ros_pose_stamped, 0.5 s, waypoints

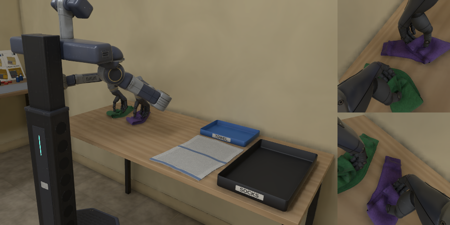R 508 -73 34, -26 13 -96, 96 -8 -27, 42, tips 15 18 124, 21 76 126, 4 75 125, -13 76 121, -28 78 110. L 519 86 34, -29 6 -96, -79 55 27, 42, tips 15 -18 125, 21 -75 125, 4 -76 125, -12 -76 121, -28 -78 109. Base. Camera -1000 -1082 661, 84 44 -32, 47 -88 3
right_pose: {position: {x: 0.5076, y: -0.0728, z: 0.0339}, orientation: {x: -0.733, y: -0.665, z: 0.054, w: 0.137}}
right_gripper: {position: 0.0421}
right_thumb: {thumb_x: 0.0152, thumb_y: 0.0182, thumb_z: 0.1243}
right_index: {index_x: 0.0208, index_y: 0.0755, index_z: 0.1256}
right_middle: {middle_x: 0.0038, middle_y: 0.0751, middle_z: 0.1254}
right_ring: {ring_x: -0.0127, ring_y: 0.0761, ring_z: 0.1214}
right_little: {little_x: -0.0279, little_y: 0.0781, little_z: 0.1095}
left_pose: {position: {x: 0.5195, y: 0.0861, z: 0.0342}, orientation: {x: 0.467, y: -0.872, z: -0.096, w: 0.112}}
left_gripper: {position: 0.0420}
left_thumb: {thumb_x: 0.0150, thumb_y: -0.0182, thumb_z: 0.1246}
left_index: {index_x: 0.0210, index_y: -0.0749, index_z: 0.1251}
left_middle: {middle_x: 0.0043, middle_y: -0.0756, middle_z: 0.1253}
left_ring: {ring_x: -0.0122, ring_y: -0.0762, ring_z: 0.1212}
left_little: {little_x: -0.0276, little_y: -0.0780, little_z: 0.1094}
base: {forward: 0.0000, left: 0.0000, turn_left: 0.000}

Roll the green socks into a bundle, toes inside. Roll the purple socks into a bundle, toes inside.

right_pose: {position: {x: 0.5112, y: -0.0743, z: 0.0702}, orientation: {x: -0.738, y: -0.666, z: 0.027, w: 0.107}}
right_gripper: {position: 0.0423}
right_thumb: {thumb_x: 0.0153, thumb_y: 0.0176, thumb_z: 0.1243}
right_index: {index_x: 0.0208, index_y: 0.0757, index_z: 0.1262}
right_middle: {middle_x: 0.0038, middle_y: 0.0744, middle_z: 0.1253}
right_ring: {ring_x: -0.0126, ring_y: 0.0762, ring_z: 0.1213}
right_little: {little_x: -0.0278, little_y: 0.0780, little_z: 0.1096}
left_pose: {position: {x: 0.5231, y: 0.0838, z: 0.0706}, orientation: {x: 0.467, y: -0.877, z: -0.060, w: 0.093}}
left_gripper: {position: 0.0424}
left_thumb: {thumb_x: 0.0149, thumb_y: -0.0179, thumb_z: 0.1247}
left_index: {index_x: 0.0211, index_y: -0.0748, index_z: 0.1251}
left_middle: {middle_x: 0.0046, middle_y: -0.0758, middle_z: 0.1252}
left_ring: {ring_x: -0.0121, ring_y: -0.0763, ring_z: 0.1212}
left_little: {little_x: -0.0278, little_y: -0.0774, little_z: 0.1090}
base: {forward: 0.0001, left: -0.0001, turn_left: 0.000}
